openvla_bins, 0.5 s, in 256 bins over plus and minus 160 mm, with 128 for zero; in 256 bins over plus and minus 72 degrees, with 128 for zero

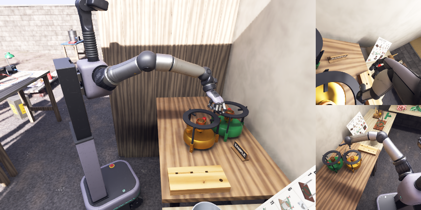R 293 36 871, 1 88 48, 52 41 -75, 28, tips 13 11 91, 13 67 91, 5 36 62, -8 34 55. Base. Camera 697, -1 -88 -48

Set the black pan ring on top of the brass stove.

128 128 128 128 128 128 89 128 128 128 128 128 128 128 128 128 128 128 128 128 128 128
